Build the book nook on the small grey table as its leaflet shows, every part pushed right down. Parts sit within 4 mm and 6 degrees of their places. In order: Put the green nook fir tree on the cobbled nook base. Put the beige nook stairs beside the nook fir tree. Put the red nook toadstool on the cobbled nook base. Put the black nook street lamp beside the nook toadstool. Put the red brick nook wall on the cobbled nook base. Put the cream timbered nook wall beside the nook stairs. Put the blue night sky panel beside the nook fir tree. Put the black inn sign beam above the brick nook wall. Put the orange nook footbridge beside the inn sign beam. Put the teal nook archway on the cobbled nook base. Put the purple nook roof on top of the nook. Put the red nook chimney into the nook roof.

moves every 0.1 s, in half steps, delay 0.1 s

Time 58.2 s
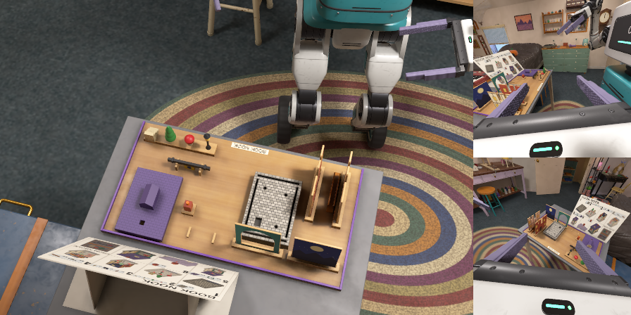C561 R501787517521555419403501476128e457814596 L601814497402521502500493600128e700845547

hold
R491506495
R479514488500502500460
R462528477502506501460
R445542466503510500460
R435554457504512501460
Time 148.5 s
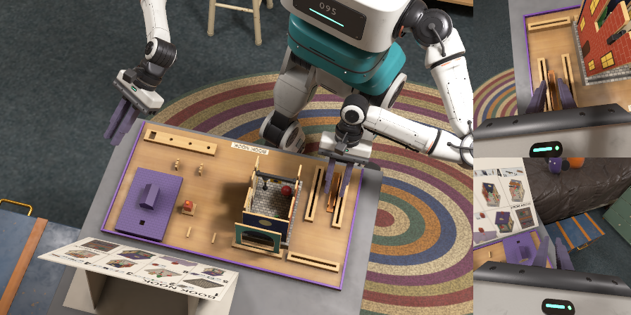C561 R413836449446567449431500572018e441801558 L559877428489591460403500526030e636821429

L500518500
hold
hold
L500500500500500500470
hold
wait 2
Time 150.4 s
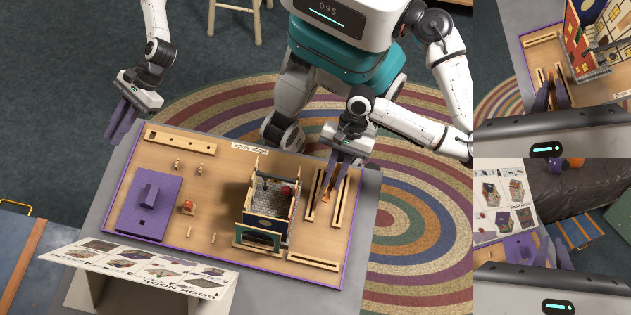C561 R413836449446567449431500572018e441801558 L554857427479591463413500549017e637812426

L487440500500536500500
L492444504500536500500e520462498
L488450505500538500500
L483452505500538500500
L476456498500538500500
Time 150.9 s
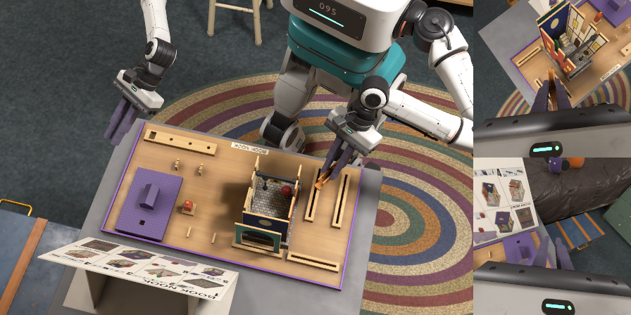C561 R413836449446567449431500572018e441802558 L551842427468591472435500576017e641804425

L470458496502538501500
L464464494502536501500
L459468493500536500500
L456474490500538500500
L454480490499538502500
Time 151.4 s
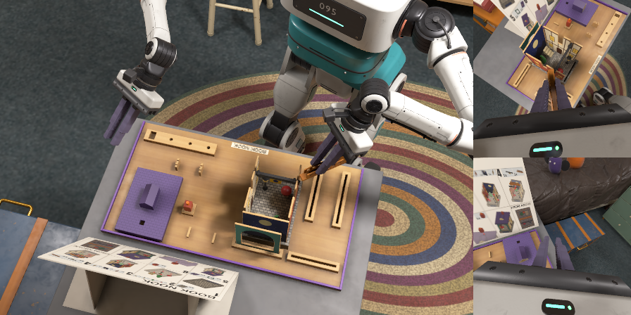C561 R413836449446567449431500572018e441802558 L541833426461591486466500594017e635801423

L449486489499538502500
L448492488499536502500
L446498487500536500500
L443500487500538500500
L437500485499538502500
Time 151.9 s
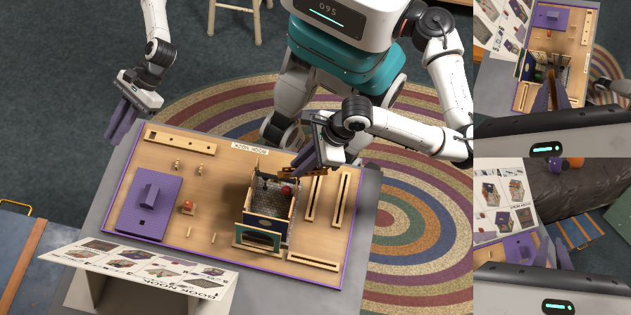C561 R413836449446567449431500572018e441802558 L526831423458591501501499600017e622802421

L433502484499534502500
L436506484497528500500
L443512484497522500500
L466518491499512502500
L490524497
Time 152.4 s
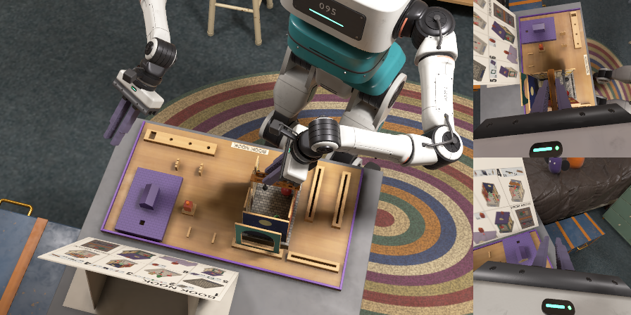C561 R413836449446567449431500572018e441802558 L511833419460591511525500597017e607802421

L501518498
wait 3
L500500500
hold
hold
L500502500
L499504502
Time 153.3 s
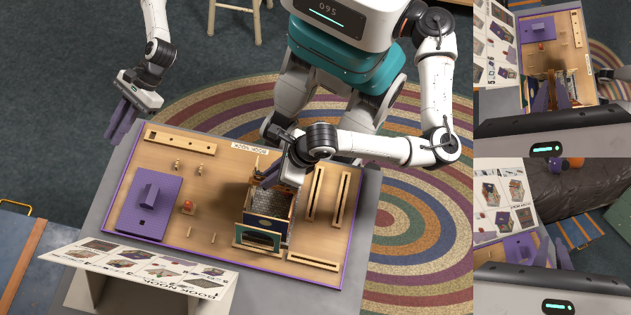C561 R413836449446567449431500572018e441802558 L511836419459591510525500597017e608803421

L499508502
L500510500
L501512498
L500512500
L500512500
